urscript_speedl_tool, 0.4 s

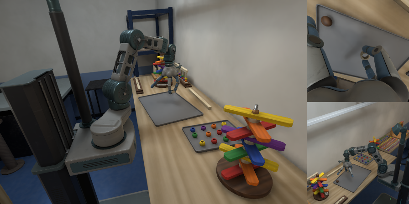R 86 396 1065, 0 100 1, -15 1 -99, 140, tips 0 -126 136, 31 0 164, 0 33 163, -126 0 136. Base. Camera 498, -3 42 91, 100 8 0

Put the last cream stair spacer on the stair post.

speedl(in_tool([0.084, 0.211, -0.077, 0.00, 0.00, 0.00]), a=5)
rq_move(36)
set_thumb([0.000, 0.000, 0.000])
set_index([0.000, 0.000, 0.000])
set_middle([0.000, 0.000, 0.000])
set_ring([0.000, 0.000, 0.000])
set_base([0.000, 0.000, 0.000])
